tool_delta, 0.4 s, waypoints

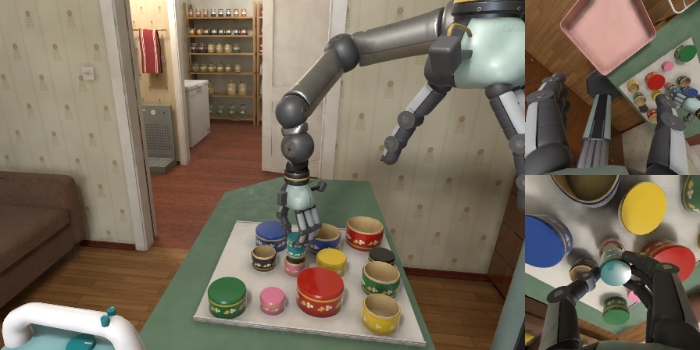R 86 452 756, 2 100 -3, 64 -3 -77, 40, tips 0 -25 144, 23 22 146, 0 33 147, -23 21 146. L 206 123 345, 0 100 0, -63 0 78, 126, tips 0 76 145, 23 -74 147, 0 -74 147, -23 -74 147. Base. Camera 564, 0 36 93, 100 0 0

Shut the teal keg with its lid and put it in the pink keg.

R499498505499500500485t500522492i500490497m500480496r500491497 L500500500500500500500 B500500500
